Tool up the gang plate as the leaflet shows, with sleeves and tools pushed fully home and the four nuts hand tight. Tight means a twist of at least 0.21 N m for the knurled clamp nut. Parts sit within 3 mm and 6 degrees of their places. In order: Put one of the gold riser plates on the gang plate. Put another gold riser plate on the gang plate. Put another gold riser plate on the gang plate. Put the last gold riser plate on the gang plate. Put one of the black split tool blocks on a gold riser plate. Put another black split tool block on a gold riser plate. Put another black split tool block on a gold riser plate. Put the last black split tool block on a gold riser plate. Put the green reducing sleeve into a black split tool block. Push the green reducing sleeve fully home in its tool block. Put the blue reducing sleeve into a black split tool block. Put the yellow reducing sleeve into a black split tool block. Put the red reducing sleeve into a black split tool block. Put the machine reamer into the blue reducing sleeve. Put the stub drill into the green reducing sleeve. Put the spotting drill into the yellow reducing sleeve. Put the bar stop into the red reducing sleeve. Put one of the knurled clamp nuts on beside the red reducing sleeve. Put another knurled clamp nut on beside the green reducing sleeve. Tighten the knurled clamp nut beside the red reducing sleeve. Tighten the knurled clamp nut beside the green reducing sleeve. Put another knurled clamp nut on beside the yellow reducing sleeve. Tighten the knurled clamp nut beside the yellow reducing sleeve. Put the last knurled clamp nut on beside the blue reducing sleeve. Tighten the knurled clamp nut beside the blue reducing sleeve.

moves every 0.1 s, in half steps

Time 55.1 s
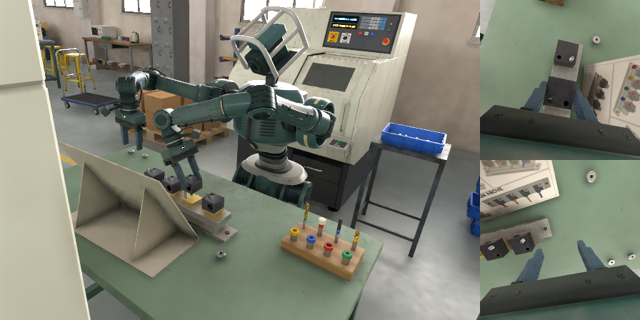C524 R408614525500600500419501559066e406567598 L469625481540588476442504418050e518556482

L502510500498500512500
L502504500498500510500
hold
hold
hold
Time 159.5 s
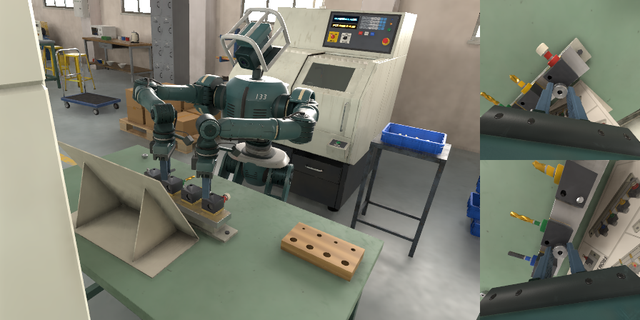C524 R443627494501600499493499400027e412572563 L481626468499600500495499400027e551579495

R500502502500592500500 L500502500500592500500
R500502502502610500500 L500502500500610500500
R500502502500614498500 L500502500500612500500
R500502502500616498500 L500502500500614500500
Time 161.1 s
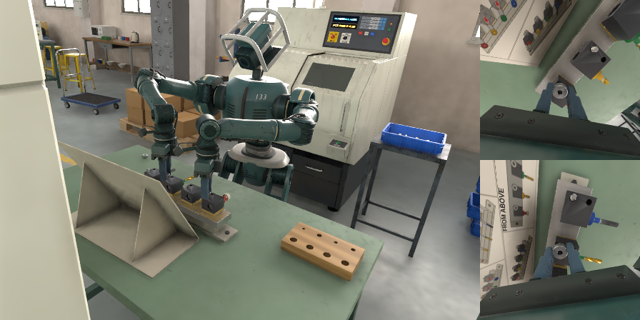C524 R443627494500600499518501598026e415562563 L481627468499600500517500598027e551580495

R499502504500608498500 L500502500498604500500
R499502504500568500500 L500502500500566500500
R500502502500526500500 L500502500500524500500
hold
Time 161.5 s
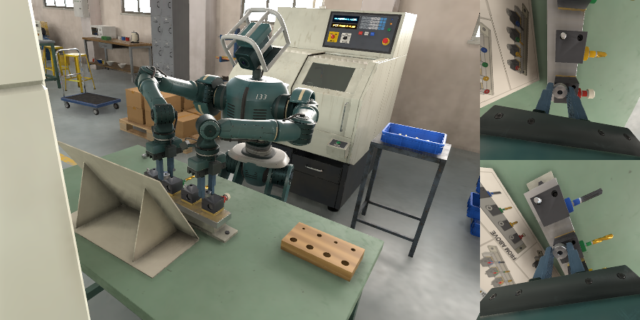C524 R443627494501600499572500570026e416561563 L481627468499600500571501570027e551580495

hold
R499502504500452500514e498500502 L500502500498452500515
R500500502500404500509 L500500500500404500509
R500500502500388502500 L500500500500386500500
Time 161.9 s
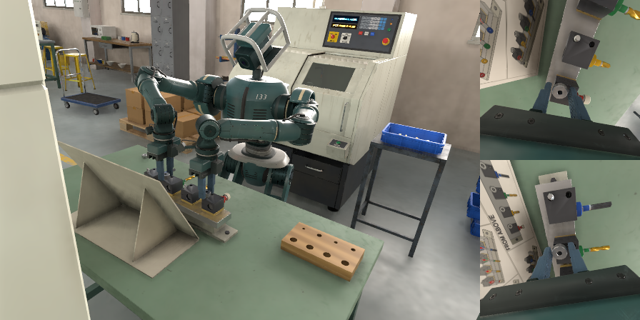C524 R443627494501600499543500590035e415561563 L481627468499600500543500591037e551580495

R500500500500388502500 L500500500500384500500
R502502500500386500500 L500500500500386500500
R500500500500386500500 L500500500500388500500
R500500500500386502500 L500500500500386500500
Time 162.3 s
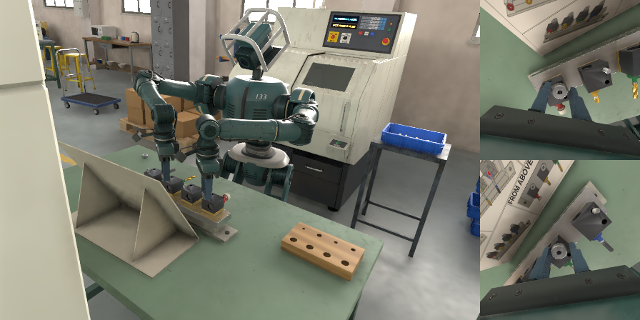C524 R443627495501600499459501591035e414565563 L481627468499600500458500591036e551580495

R500500500500386502500 L500498500500386500500
R500500500500388500500 L500498498500388500500
R500500498500388500500e498506500 L500500500500386500500
R500500498500388500500 L500502500500386500500
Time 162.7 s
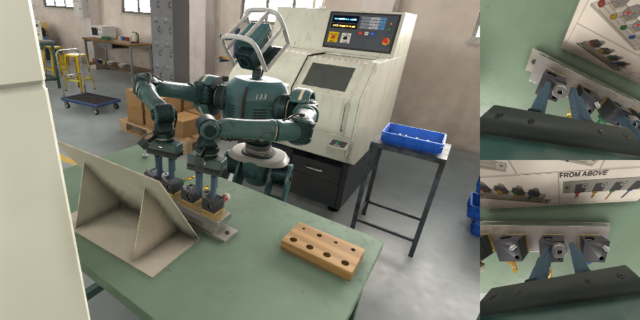C524 R443627494501600499404501529035e413567563 L481627468499600500404499527036e551580495

R502500500500386500500 L502502500500386500500
R500500500500386502500 L500500500500386500500
R500500500500386502500 L500500500500388500500
R502500500500386500500 L500500500500388500500
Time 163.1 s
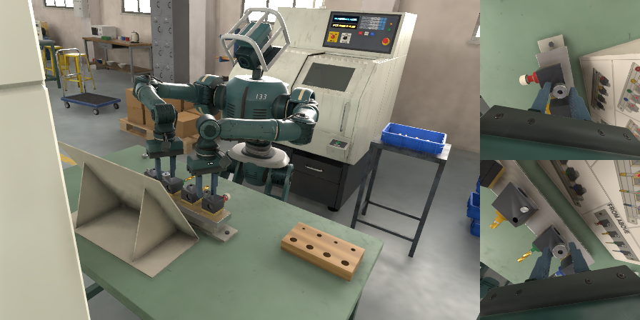C524 R443627494501600499411500454035e413570563 L481627468499600499412499453036e551580495

R500500500500388500500 L500500500500386500500
R500500500500388502500 L500500500500386500500
R500500500500394502465e500502500 L500500500500396500464
R500500500500434500500 L500500500500436500500
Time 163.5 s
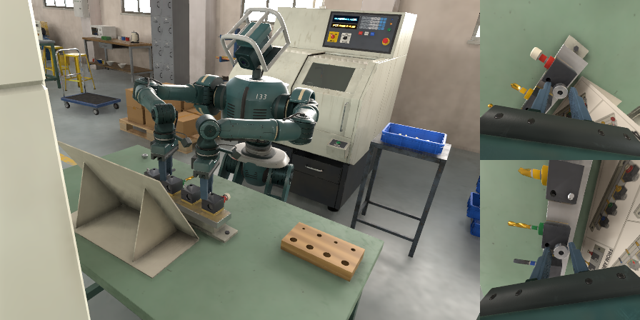C524 R443627494501600499485499401029e412572563 L481627468500600499487499401032e551579495

R500500500500486500500 L500500500500486500500
R502500502500546500500 L500500500500544500500
R500500502500592498500 L500500500500590500500
R500502502500610498500 L500500500500610500500
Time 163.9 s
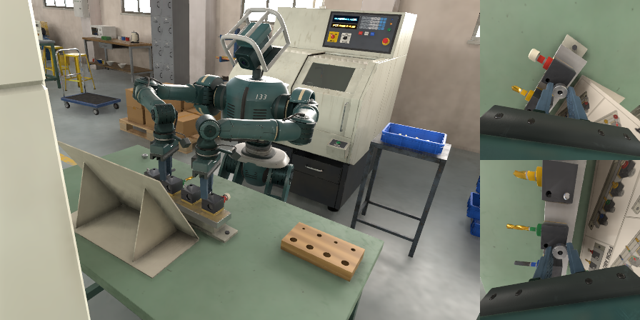C524 R443627494501600498461499408026e412571563 L481627468500600499462499408027e551580495

R500502502500614498500 L500500500500612500500
R502502502500616498500e504486499 L500500500500612500500
R502502502500616498500 L500500500500614500500
R501502504500616498500 L500500500500614500500
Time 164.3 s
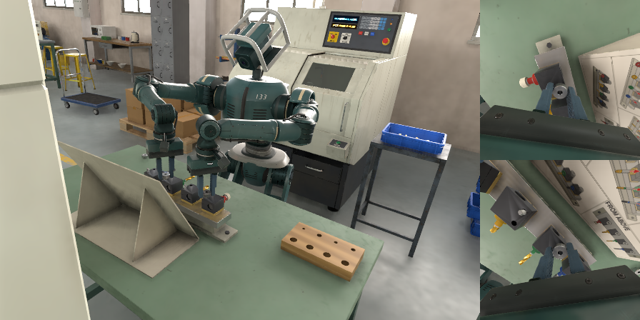C524 R443627494501600498405500469026e413569563 L481627468499600499405499469027e551580495

R501502504500616498500 L500500500500614500500
R501502504502616498500 L500500500500612500500
R501502504502616498500e504488501 L500500500498612500500
R501502504500616498500 L500500500498614500500
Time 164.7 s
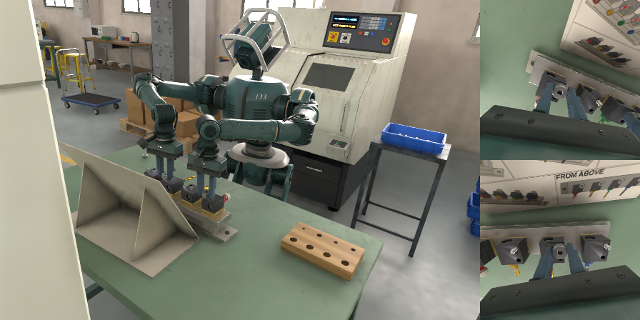C524 R443627494500600498410501543026e414567563 L481627468499600500409499542027e551580495

R501502504501616496500 L500500500500614500500
R501502504501616496500e504486501 L500500500498614500500
R501502504500616498500 L502500500498614500500
R501502504500616498500 L502500500498614500500
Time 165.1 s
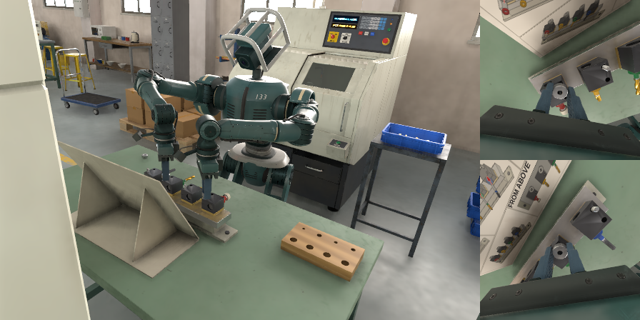C524 R443627494500600499485501599026e415564563 L481627468499600500485500599027e551580495

R499502504500616498500 L502500500498614500500
R499502504500616498500 L500500500498614500500
R499502504500608498500 L500500500498604500500
R499502504500568500500 L500500500498564500500
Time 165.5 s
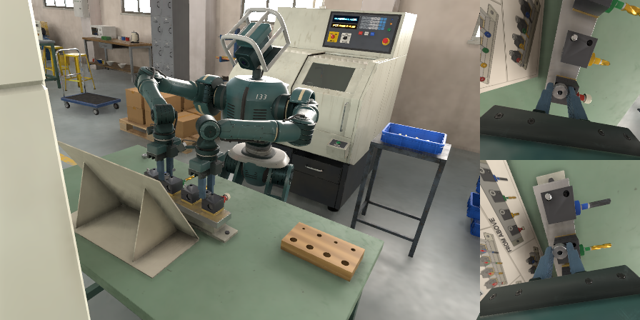C524 R443627494501600499564500577026e416561563 L481627468499600500564500577027e551580495

R500502502500526500500 L500500500498522500500
hold
hold
R500502502500454500515 L500500500498452500515
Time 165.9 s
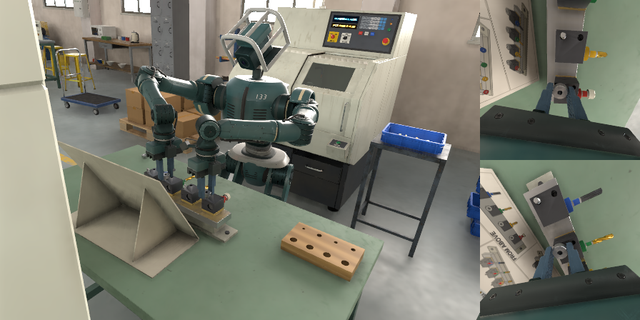C524 R443627494501600499572500570026e416561563 L481627468499600500571500571027e551580495

R500500502500404500510e496506501 L500498500500404500509
R500500502500388500500 L500498500500388500500
R502498500500386500500 L500500500498388500500
R500500500500386502500 L500500500498386500500
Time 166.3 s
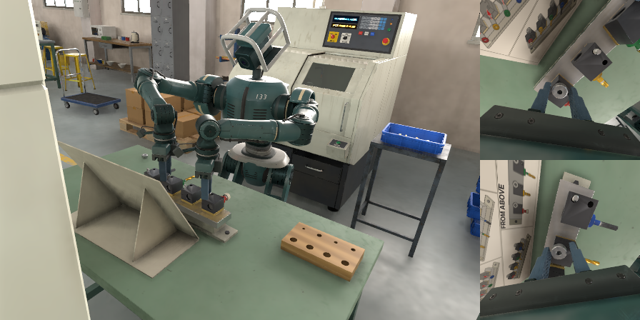C524 R443627495501600499501501600036e415563563 L481627468500600500500500600036e551580495

R500500498500386502500 L500500500500386502500
R500500498500388500500 L500500500500388502500
R500500500500386500500 L500500500500386500500
R500500500500386500500 L500500500502386500500e498494500
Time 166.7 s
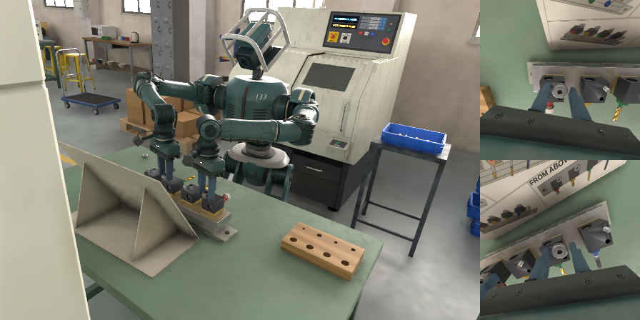C524 R443627494501600499425501566036e413567563 L481627468499600499424500565036e551580495

R500500500500386500500 L500500500502386500500
R500500500500386502500 L502500498500386500500
R502502500500386500500 L500502500500386500500
R500500500500388500500 L500500500500386500500
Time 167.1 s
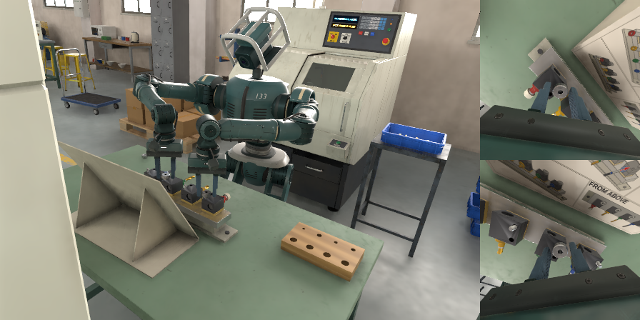C524 R443627495501600499400501496036e413569563 L481627468499600499400499495036e552579495

R500500500500386500500 L500500500500386500500
R500500500500386502500e500504500 L500500500500386500500
R500500498500386502500 L500500500500386500500
R502498498500388500500 L500500500500388500500
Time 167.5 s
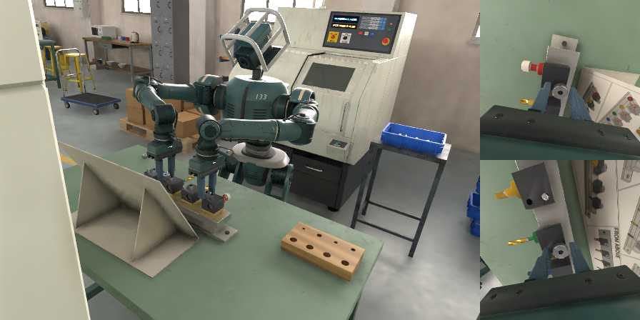C524 R443627494500600499447499415036e412571563 L481627468499600499449499414036e551580495

R500500500500396500464 L500500500500394500464
R500502502500434500500 L500500500502434500500
R500500500500484500500 L500500500502486500500
R502500502500544500500 L500500500500544500500
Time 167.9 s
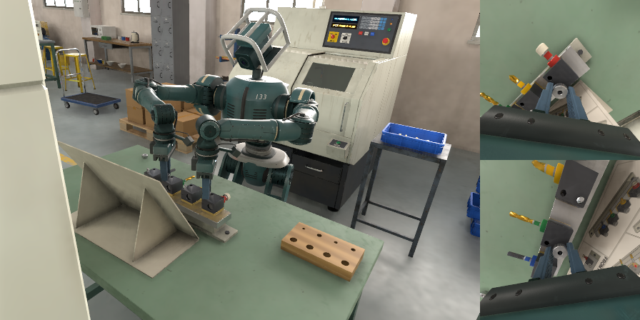C524 R443627494501600499493499400027e412572563 L481627468500600500495500400027e551579495

R500500502500592498500 L500500500500590500500
R500500502500612498500e504484499 L500500500500610500500
R500500502500616498500 L500500500500614500500
R502500502500614498500 L500500500500614500500
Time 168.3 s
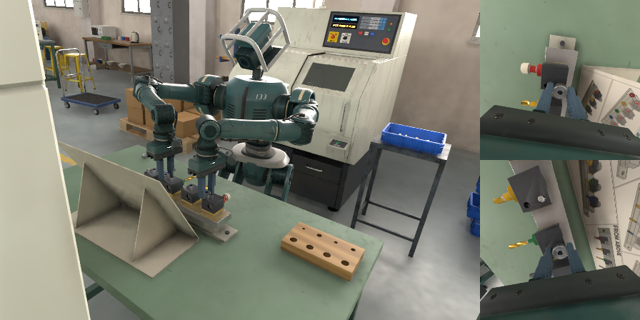C524 R443627494501600498426500432027e413570563 L481627468499600500427499432027e551580495

R501500504500616498500 L500500500500614500500
R501500504500616498500 L500500500500612500500
R501500504502616498500 L500500500500614500500
R501502504502614498500 L500500500500614500500
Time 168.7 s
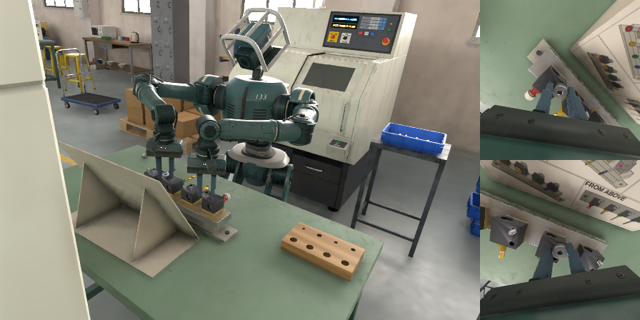C524 R443627494500600498401501513027e413568563 L481627467499600500401499512027e551580495

R501502504500614498500e504484501 L500500500500612500500
R501502504500616498500 L500500500498614500500
R501502504501616496500 L500500500498614500500
R501502504501616496500 L500500500500614500500
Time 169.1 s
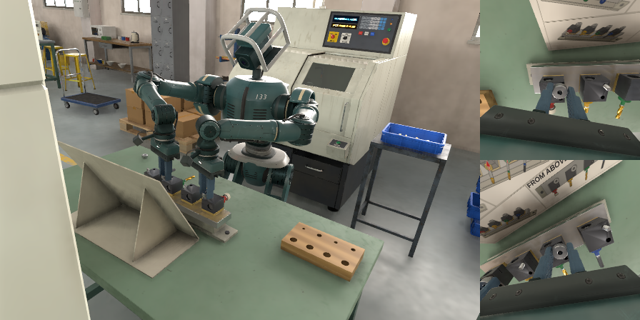C524 R443627494500600499445501583027e414565563 L481627468499600500444500583027e551580495

R501502504500616498500 L502500500500614500500
R501502504500616498500 L502500500498614500500
R501502504500616498500 L502500500498614500500
R499502504500616498500e506480503 L500500500498612500500
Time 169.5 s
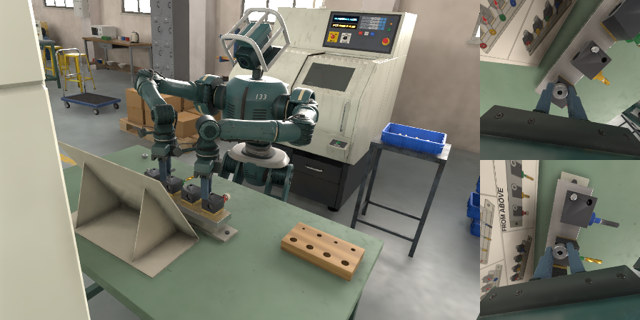C524 R443627494501600499518501598027e415563563 L481627468499600500517500598027e551580495

R499502504500608498500 L500500500498606500500
R500502502500568500500 L500500500500566500500
hold
hold
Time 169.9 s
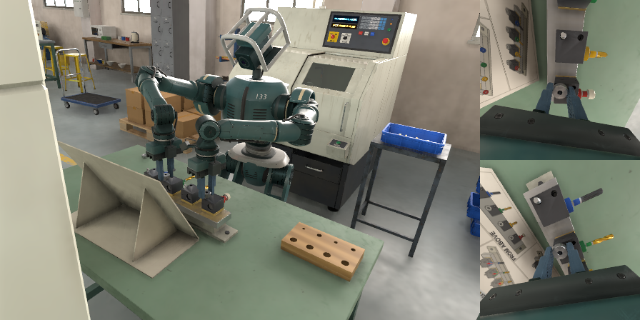C524 R443627494501600499572500570027e416560563 L481627468499600500571500571027e551580495

hold
R500500502500454500515 L500500500500452500515
R500500502500406500509 L500500500500404500509
R500500502500388500500 L500500500500390500500
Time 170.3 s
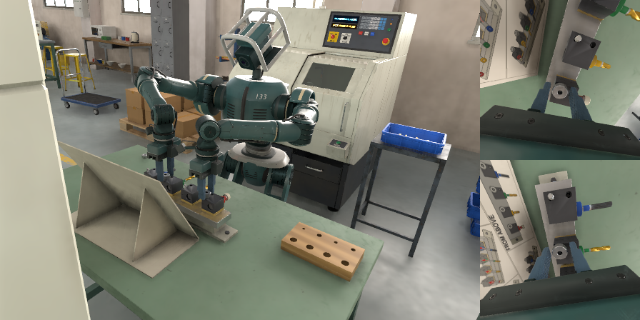C524 R443627494501600499552500585037e415562563 L481627468499600500551500586036e551580495

R502500500500386502500 L500500500500388500500
R500500498500386502500 L500500500500386500500
R500500500500388500500 L500500500500386500500
R500500500500388500500 L500500500500386500500
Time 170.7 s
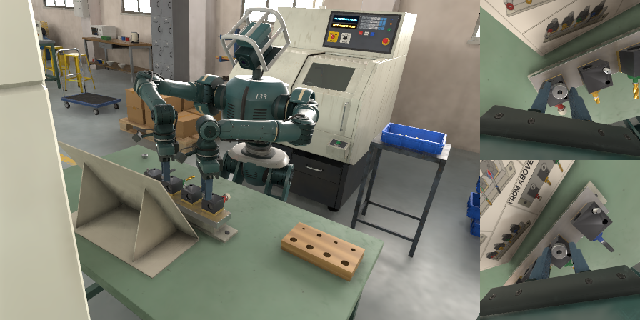C524 R443627494501600499460501591036e414565563 L481627468499600500458500591036e551580495

R500500500500386502500 L500500500500386500500
R500500500500386500500 L500500500500388500500
R500500500500388500500e498506500 L500500500500388500500
R500502500500386500500 L500500500500386500500
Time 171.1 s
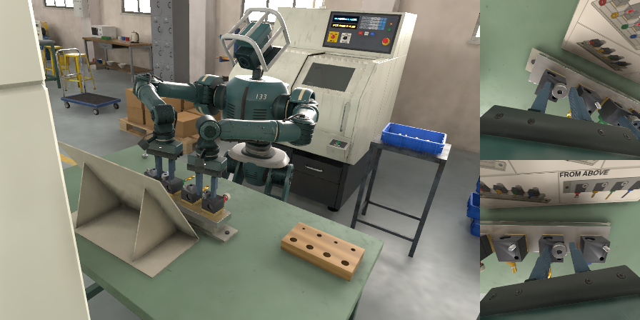C524 R442627495501600499404501528036e413568563 L481627468499600500404499527036e551580495

R502500498500386502500 L500500500500386500500e502494500
R500500500500386502500 L500500500500386500500
R500500500500386500500 L500500500500386500500
R500500500500386500500 L500500500500386500500
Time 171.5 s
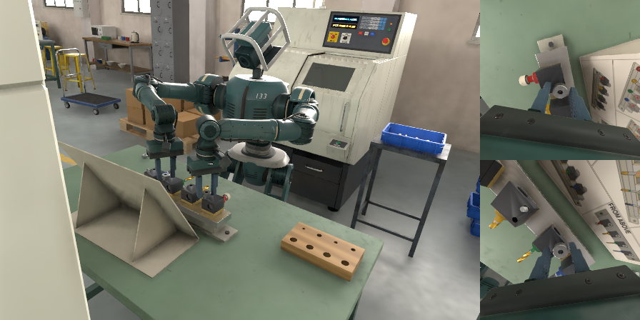C524 R443627495501600499411500454036e412570563 L481627468499600499412499453036e551579495

R500500500500388500500 L500500500500386500500
R502500500500388500500 L500500500500386500500
R500500500500394502464 L500500500500396500464
R500500500500434502500 L500500500500436500500
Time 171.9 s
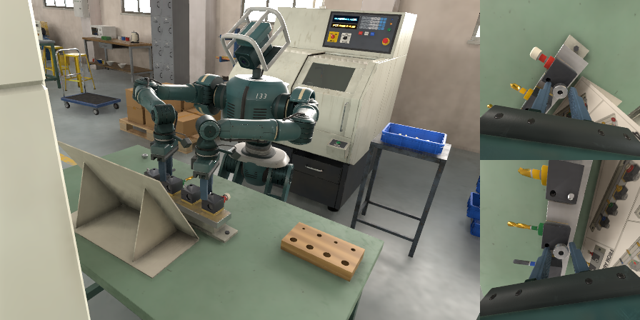C524 R443627495501600499476499403035e412572563 L481627468500600499478499403035e551579495

R500500500500486500500 L500500500500484500500
R502500502500544498500 L500500500500544500500
R502500502500590498500e504488499 L500500500500592500500
R502502502502612498500 L500500500500610500500
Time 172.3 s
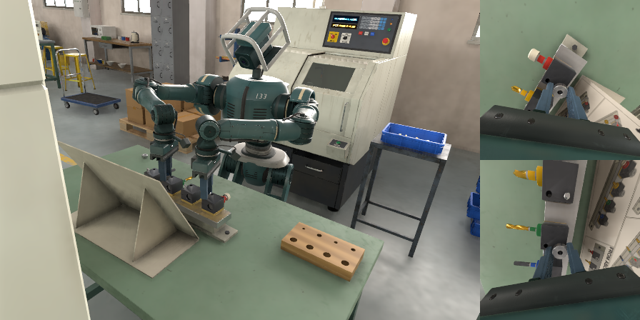C524 R443627494501600498471499404027e412571563 L481627468500600499472499404026e551580495

R502502502500616498500 L500500500500612500500
R502502502500616498500 L500500500500612500500
R502502502500616498500 L500500500500614500500
R502502502500616498500 L500500500500614500500
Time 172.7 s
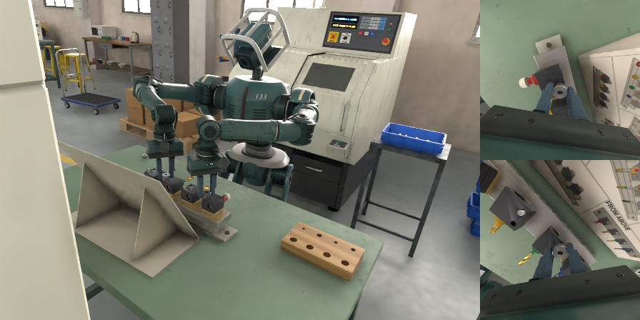C524 R443627494500600498405500470027e413570563 L481627468499600499405499469026e551580495

R501502504500616498500e504486499 L500500500500614500500
R501502504500614498500 L500500500500612500500
R501502504501616496500 L500500500500614500500
R501502504501616496500 L500500500498614500500
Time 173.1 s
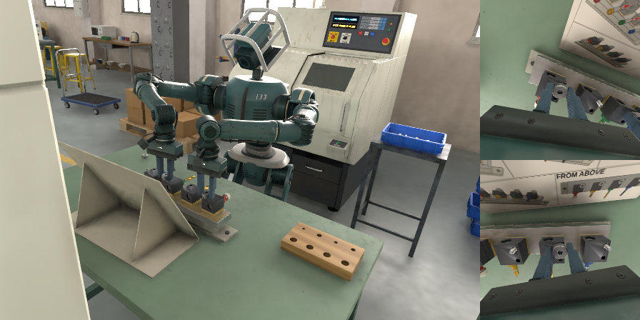C524 R443627494500600499415501553027e413567563 L481627468499600500415499552026e551580495

R501502504500616498500 L500500500498614500500
R501502504500616498500e504486501 L500500500498612500500
R501502504500616498500 L500500500498614500500
R501502504498616498500 L500500500498614500500
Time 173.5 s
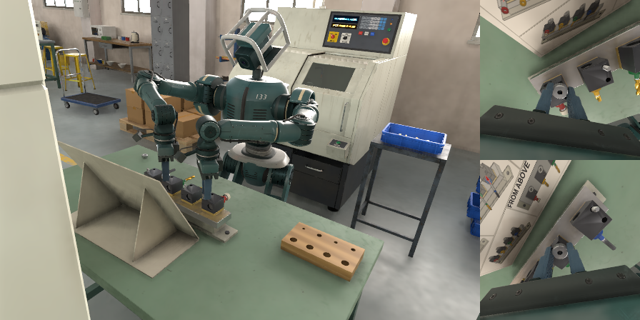C524 R443627494500600499485501599027e415564563 L481627468499600500485500599026e551580495

R501502504498616498500 L500500500498614500500
R499502504500616498500 L500500500498612500500
R499502504500608498500e506482501 L500500500498604500500
R499502504500568498500 L500500500498566500500
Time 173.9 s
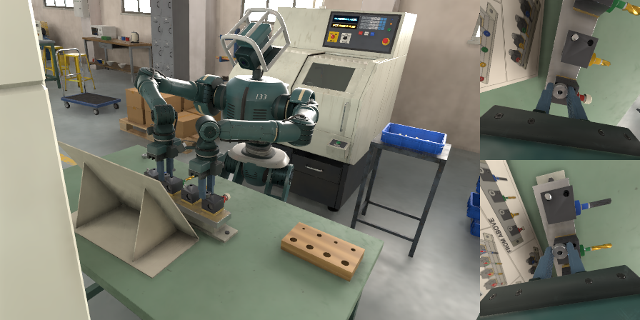C524 R443627494501600499564500577027e415561563 L481627468500600500563500578026e551580495

R499502504500526500500
hold
hold
R500502502500454500514 L500500500500452502515
